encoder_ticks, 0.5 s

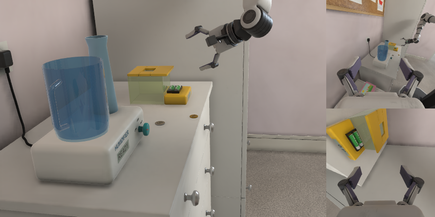R joints 116 60 131 -19 79 -123, 467 -490 942, 84 -34 -43, 40 -16 90, 96. L joints 148 66 100 34 -61 53, 519 367 1175, 36 -93 -8, -93 -37 4, 96. Torso joints 742. Camera 318 572 1143, 23 -92 -33, -97 -22 -6
3366,2731,3539,1830,2946,645,96,3733,2797,3188,2440,1354,2657,96,742

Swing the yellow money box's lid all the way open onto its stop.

3221,2575,3432,1873,3051,840,30,3731,2795,3187,2443,1353,2655,96,742
